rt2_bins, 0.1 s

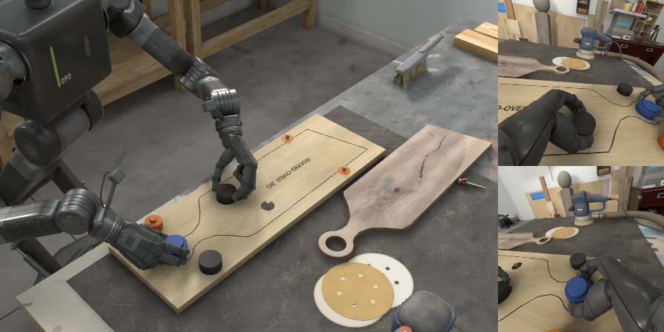R 511 -262 43, 24 66 -71, 94 -34 0, 49, tips 16 13 124, 23 78 126, 6 77 125, -10 43 56, -22 42 51. L 531 -54 43, -6 -70 -71, -100 9 0, 43, tips 16 -15 125, 24 -74 125, 6 -73 125, -10 -43 56, -22 -42 51. Base. Camera 1036 -950 977, -34 69 -64, 89 45 0

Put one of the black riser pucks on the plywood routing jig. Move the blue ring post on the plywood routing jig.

0 128 128 128 128 128 128 161 127 124 128 128 130 128 128 130 128 128 128 128 128 128 128 128 128 128 128 128 128 177 128 133 129 128 126 128 128 127 128 128 128 128 128 128 128 128 128 128
